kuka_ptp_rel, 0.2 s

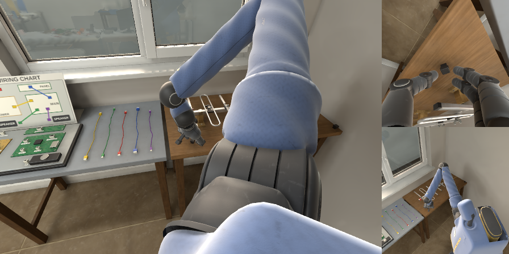R joints -13 112 -19 141 -72 -33 159, 375 -663 40, 10 -49 -86, 95 -20 23, 32, tips 0 -28 177, 15 27 178, -15 26 178. Torso joints 588. Base. Head -63 40. Camera 91 -84 653, 35 -68 -64, -89 -45 0

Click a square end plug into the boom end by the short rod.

PTP_REL {A1 -0.53, A2 -0.41, A3 -0.47, A4 -0.62, A5 0.77, A6 -0.81, A7 -0.69}
GRIP(28.3)
SET_thumb({thumb_x 0.0, thumb_y 3.0, thumb_z 0.0})
SET_index({index_x 0.0, index_y -3.1, index_z 0.0})
SET_middle({middle_x 0.0, middle_y -3.1, middle_z 0.1})
SET_torso({t1 1.2})
